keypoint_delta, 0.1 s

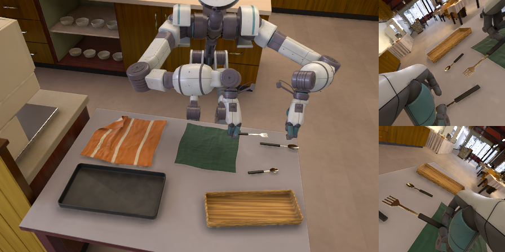R 208 920 958, 1 100 0, -5 0 -100, 0, tips 24 43 133, 27 71 136, 9 56 78. L 466 928 971, 0 100 1, 17 -1 99, 12, tips 24 -35 133, 26 -81 135, 8 -54 93. Base. Camera 997, 1 67 74, 100 -2 0

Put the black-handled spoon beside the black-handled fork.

R439508485501500495500500504t502511495i502489494m500500500 L495504488502500501501500492t500500500i500499500m500499500 B500500500
